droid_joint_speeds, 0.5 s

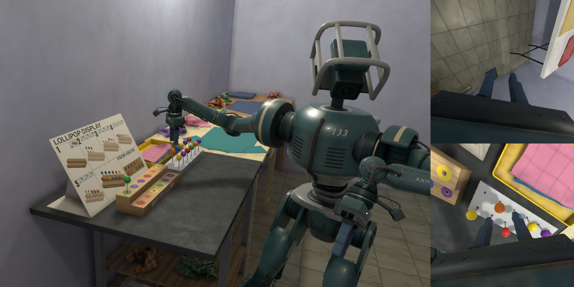R joints -52 56 86 84 -115 115 -24, 108 -702 142, 0 1 -100, -35 -94 -1, 40. L joints 96 65 -91 141 61 -83 -12, 409 217 182, 57 0 -82, 82 1 57, 28. Torso joints 355. Base. Camera 1122 424 659, -72 -62 -33, -67 74 7

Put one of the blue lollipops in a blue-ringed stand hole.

[-0.08, -0.07, 0.11, -0.15, -0.06, -0.06, -0.24, 0.63, 0.00, 0.00, 0.00, 0.00, 0.00, 0.00, 0.00, 0.74, 0.000, 0.000, 0.000, 0.000]
